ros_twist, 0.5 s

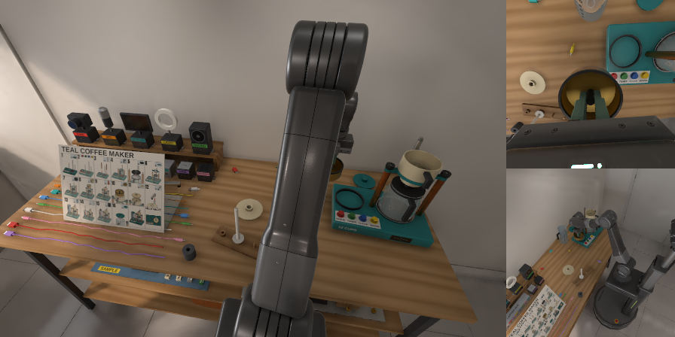R 587 -142 255, 0 0 -100, -6 -100 0, 13. Base. Camera -84 12 780, 76 12 -64, 15 -99 0

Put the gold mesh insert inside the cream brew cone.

twist: {linear: {x: 0.014, y: -0.218, z: 0.103}, angular: {x: 0.00, y: 0.00, z: -0.03}}
gripper: {position: 0.000}
cmd_vel: {linear: {x: 0.000, y: 0.000}, angular: {z: 0.000}}
